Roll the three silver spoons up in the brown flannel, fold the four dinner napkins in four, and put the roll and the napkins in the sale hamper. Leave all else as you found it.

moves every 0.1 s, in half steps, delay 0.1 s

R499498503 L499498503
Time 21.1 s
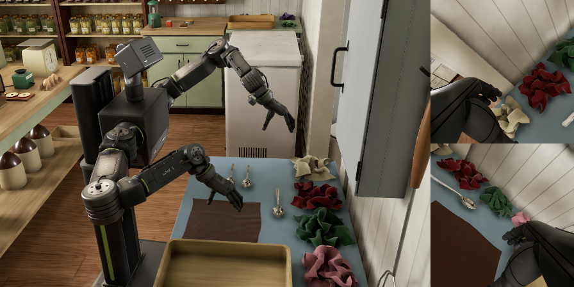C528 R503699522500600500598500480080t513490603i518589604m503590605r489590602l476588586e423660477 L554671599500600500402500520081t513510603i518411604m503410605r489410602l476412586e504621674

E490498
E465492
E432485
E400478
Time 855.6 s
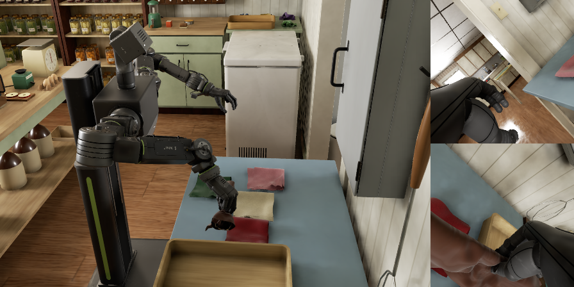C528 R504693503492598484590500455000t512531605i521539605m505541605r492536547l482535543e422625486 L512688685546587480420550534034t512484604i520438606m505437605r492466555l482467550e413641739

B499490503
B499490503
B500491503
B500493503
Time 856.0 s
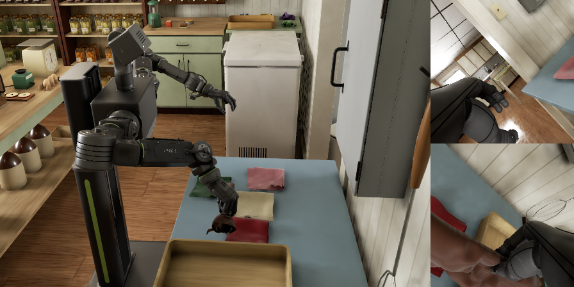C528 R504693500492598484590500456000t512531605i521539605m505541605r492536547l482535543e423625482 L511688682546587481420550533034t512484604i520438606m505437605r492466555l482467550e411641735

B500495502
B499496501
B499497501
hold
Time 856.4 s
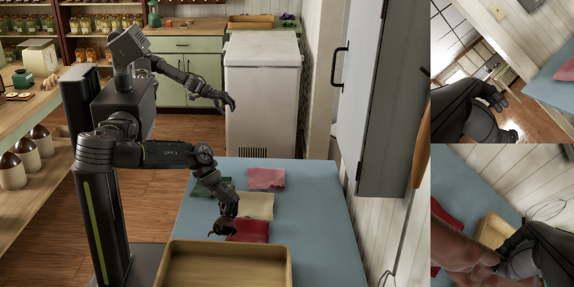C528 R505693498492598484590500457000t512531605i521539605m505541605r492536547l482535543e423625480 L511688680546587481420550533034t512484604i520438606m505437605r492466555l482467550e410641733

B500499501
B500498501
B500496501
B500495501
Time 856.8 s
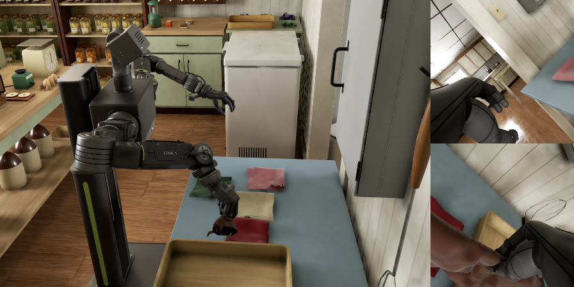C528 R505693497492598484590500457000t512531605i521539605m505541605r492536547l482535543e423625479 L510688679546587481420550533034t512484604i520438606m505437605r492466555l482467550e409641732

B500494502
B499493503
B499491503
B499490503
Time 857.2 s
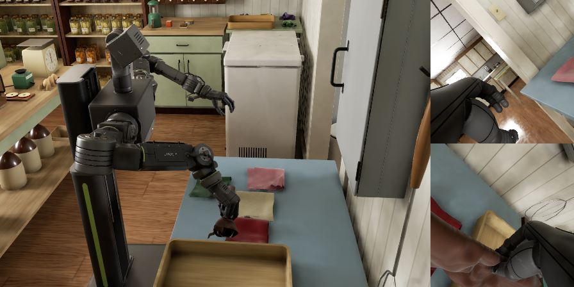C528 R505693496492598484591500457000t512531605i521539605m505541605r492536547l482535543e424625477 L509688678546587481419550532034t512484604i520438606m505437605r492466555l482467550e408641730

B499490503
B499490503
B499489504
B500489504
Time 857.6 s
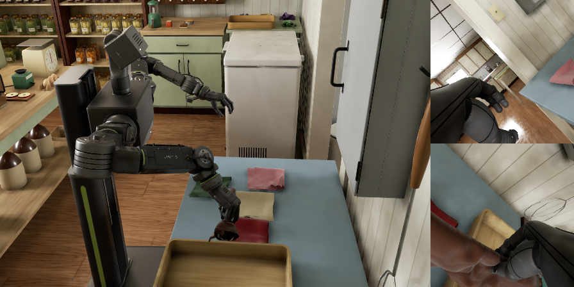C528 R505693492492598484591500458000t512531605i521539605m505541605r492536547l482535543e424625473 L508688674546587482419550531034t512484604i520438606m505437605r492466555l482467550e407641726

B499489504
B499490503
B499491503
B500492503
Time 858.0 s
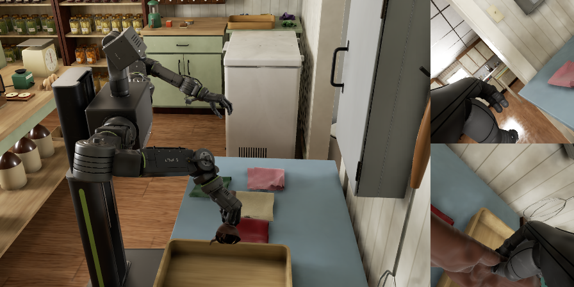C528 R506693489493598484591500459000t512531605i521539605m505541605r492536547l482535543e425625469 L507688671546587482419550531034t512484604i520438606m505437605r492466555l482467550e405641721

B500492503
B499493502
B499495501
B500497501
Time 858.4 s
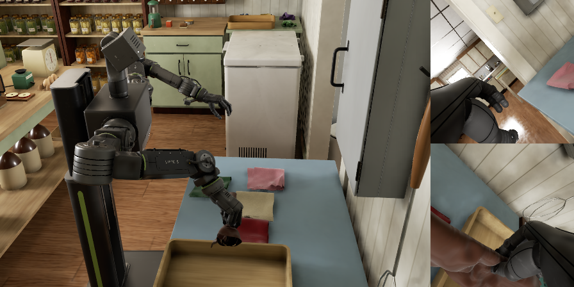C528 R507693487493598484592500460000t512531605i521539605m505541605r492536547l482535543e426625466 L506688669547587482419550530034t512484604i520438606m505437605r492466555l482467550e404641718

B500498501
hold
B500499500
B500497501
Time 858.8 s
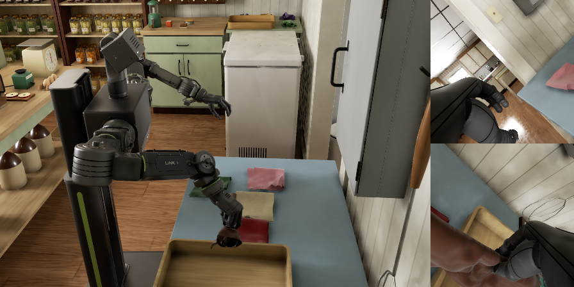C528 R507693486493598484592500460000t512531605i521539605m505541605r492536547l482535543e426625465 L506688668547587483419550530034t512484604i520438606m505437605r492466555l482467550e403641717

B500495502
B499494502
B499493502
B499492502
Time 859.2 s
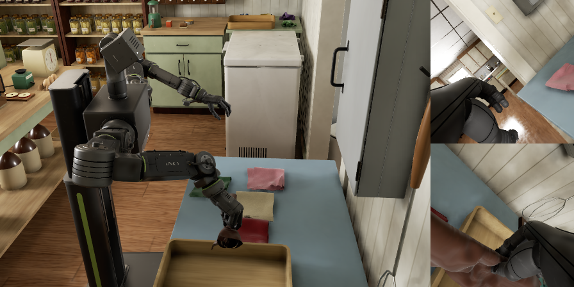C528 R507693485493598484592500461000t512531605i521539605m505541605r492536547l482535543e426625464 L505688667547587483418550529034t512484604i520438606m505437605r492466555l482467550e403641716

B500491503
B499490503
B499489504
B499489504
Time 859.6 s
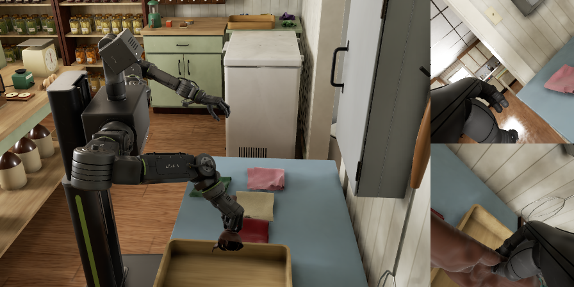C528 R507693482493598484592500461000t512531605i521539605m505541605r492536547l482535543e427625460 L504688664547587483418550529034t512484604i520438606m505437605r492466555l482467550e401641712

B499489504
B499490503
B499490503
B500490503
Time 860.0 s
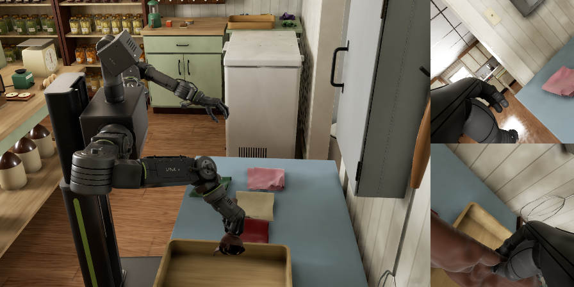C528 R508693478493598484593500462000t512531605i521539605m505541605r492536547l482535543e428625456 L503688660547587484418550528034t512484604i520438606m505437605r492466555l482467550e399641707

B500491503
B499492503
B499494503
B499495502
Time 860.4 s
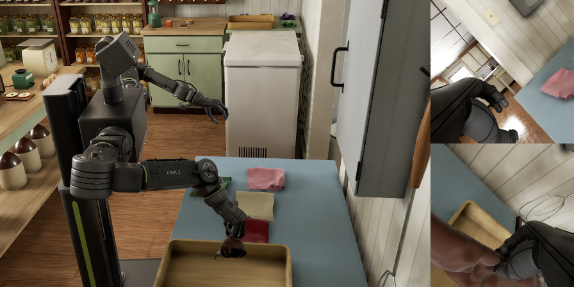C528 R509693475493598484593500463000t512531605i521539605m505541605r492536547l482535543e428625452 L502688657547587484418550527034t512484604i520438606m505437605r492466555l482467550e398641704

B500497501
B500498500
B500498501
B500495502
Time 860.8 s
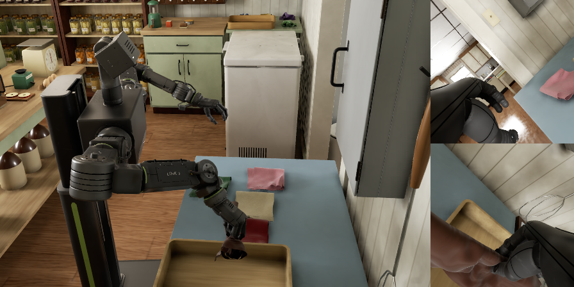C528 R509693474493598484593500463000t512531605i521539605m505541605r492536547l482535543e429625451 L501688656547587484418550527034t512484604i520438606m505437605r492466555l482467550e397641702

B500492503
hold
hold
hold
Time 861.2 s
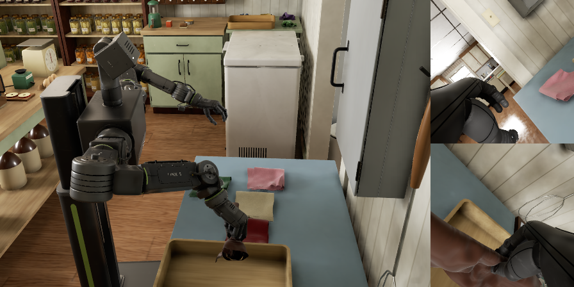C528 R509693473493598484593500464000t512531605i521539605m505541605r492536547l482535543e430625449 L501688655547587485417550526034t512484604i520438606m505437605r492466555l482467550e397641700

hold
L498500502
hold
hold
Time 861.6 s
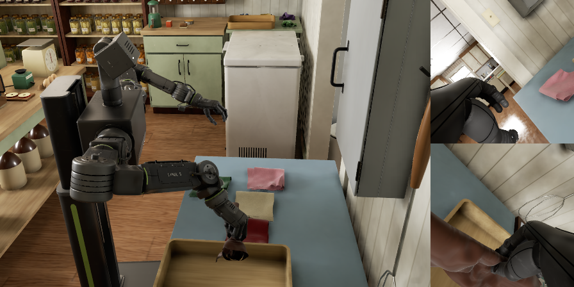C528 R509693473493598484593500464000t512531605i521539605m505541605r492536547l482535543e430625449 L501688655547587484417550526034t512484604i520438606m505437605r492466555l482467550e397641700

hold
E499500
E484499
E456497
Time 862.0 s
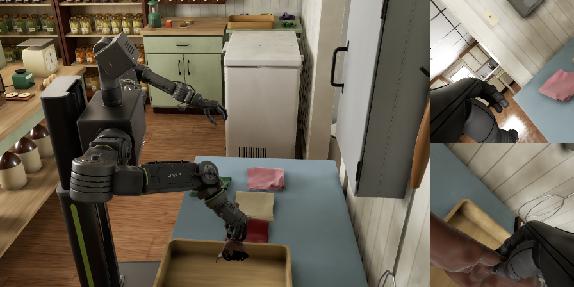C528 R509693473493598484593500464000t512531605i521539605m505541605r492536547l482535543e430625449 L501688655547587484417550526034t512484604i520438606m505437605r492466555l482467550e397642700

E424495
E404493
E405493
E429495
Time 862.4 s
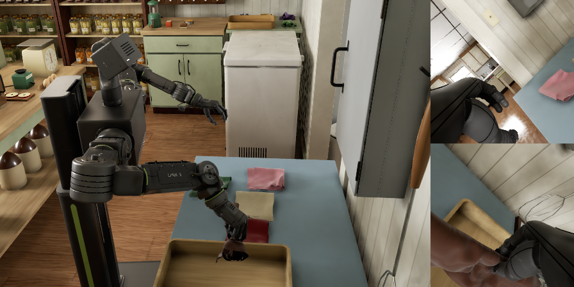C528 R509693473493598484593500464000t512531605i521539605m505541605r492536547l482535543e430625449 L501688655547587484417550526034t512484604i520438606m505437605r492466555l482467550e397642700

hold
hold
hold
hold
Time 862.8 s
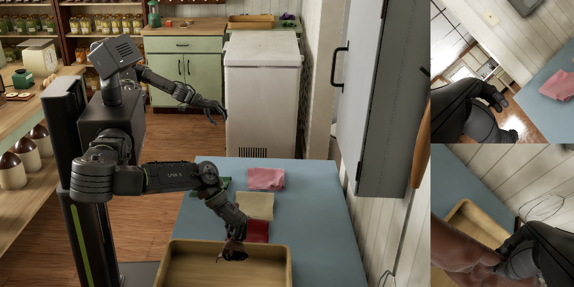C528 R509693473493598484593500464000t512531605i521539605m505541605r492536547l482535543e430625449 L501688655547587484417550526034t512484604i520438606m505437605r492466555l482467550e397642700

hold
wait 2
R497498499499494498500
R497498499500486496500
R496498500499476494500
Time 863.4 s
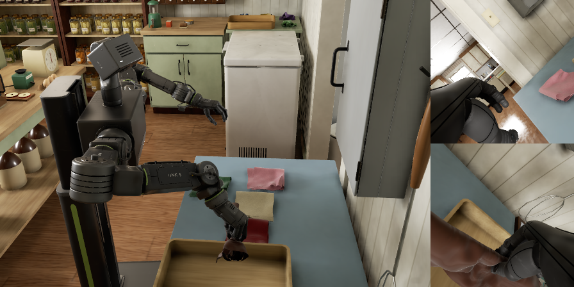C528 R509693473494598483594500465000t512531605i521539605m505541605r492536547l482535543e429625449 L501688655547587484417550526034t512484604i520438606m505437605r492466555l482467550e397642700

R496498500500470491500
R496498500500464491500
R496500500499460489500
R497500499501456488500
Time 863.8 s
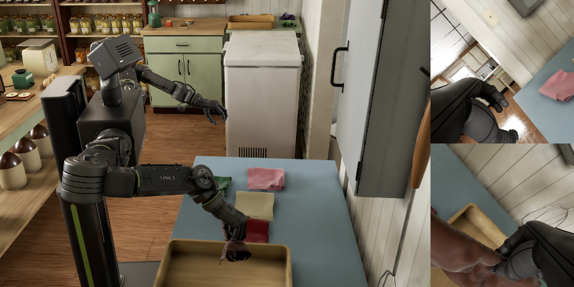C528 R509693473501599483598496480000t512531605i521539605m505541605r492536547l482535543e425625449 L501688655547587484417550526034t512484604i520438606m505437605r492466555l482467550e397641700

R497500499500454487500
R497500499500452487500
R496500497500450487500
R495500498502450486500
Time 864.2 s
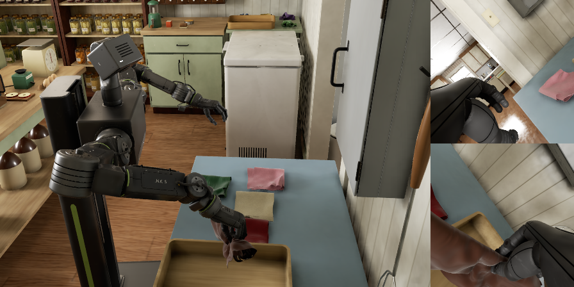C528 R510693473511598484599489504000t512531605i521539605m505541605r492536547l482535543e420622450 L501688655547587484417550526034t512484604i520438606m505437605r492466555l482467550e397642700

R495500498502452486500
R495498496502454486500
R495500496503456487500
R496502497503458487500
